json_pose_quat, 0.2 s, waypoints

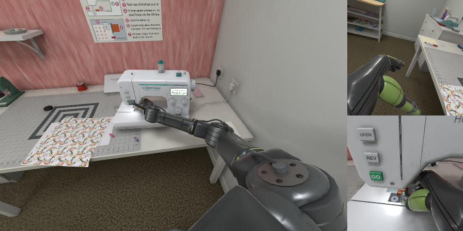R 708 -241 92, 61 29 -73, 65 -71 26, 0, tips 21 57 114, 21 99 126, 5 40 64, -10 38 59, -22 38 54. L 493 363 164, 77 -14 -62, -19 -98 -1, 96, tips 15 12 123, 21 -106 124, 4 -106 125, -13 -107 122, -28 -104 102. Base. Head -35 42. Camera 91 -49 596, 61 -43 -67, -58 -82 0
{"right": {"position": [0.708, -0.241, 0.092], "rotation": [0.009, -0.851, -0.379, -0.364], "gripper": 0.000, "thumb": [0.021, 0.057, 0.114], "index": [0.021, 0.099, 0.126], "middle": [0.005, 0.040, 0.064], "ring": [-0.010, 0.038, 0.059], "little": [-0.022, 0.038, 0.054]}, "left": {"position": [0.493, 0.363, 0.164], "rotation": [0.036, 0.895, -0.086, 0.436], "gripper": 0.096, "thumb": [0.015, 0.012, 0.123], "index": [0.021, -0.106, 0.124], "middle": [0.004, -0.106, 0.125], "ring": [-0.013, -0.107, 0.122], "little": [-0.028, -0.104, 0.102]}, "base": [0.000, 0.000, 0.000], "head": [-0.616, 0.727]}

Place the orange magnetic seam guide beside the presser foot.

{"right": {"position": [0.706, -0.243, 0.092], "rotation": [0.014, -0.846, -0.390, -0.364], "gripper": 0.001, "thumb": [0.021, 0.057, 0.113], "index": [0.021, 0.103, 0.125], "ring": [-0.010, 0.037, 0.059], "little": [-0.022, 0.038, 0.055]}, "left": {"position": [0.493, 0.362, 0.164], "rotation": [0.037, 0.895, -0.086, 0.435]}}
